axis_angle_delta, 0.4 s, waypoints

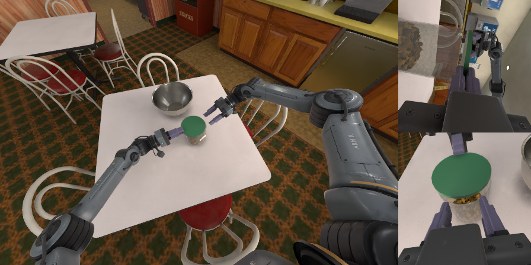R 579 -265 902, -1 87 -50, 100 0 0, 50. L 579 -102 895, 0 -100 0, 0 0 100, 7. Base. Head -26 60. Camera 220 -30 1480, 45 -22 -86, -44 -90 0

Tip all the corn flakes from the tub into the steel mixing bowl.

right position: 0.0 0.0 0.0; rotation: -0.75 -0.16 -0.64 0.6
left position: 0.0 0.4 0.6; rotation: -0.99 0.05 -0.11 0.8; gripper: 0.6
base: 0.0 0.0 0.0
head: 0.2 0.0
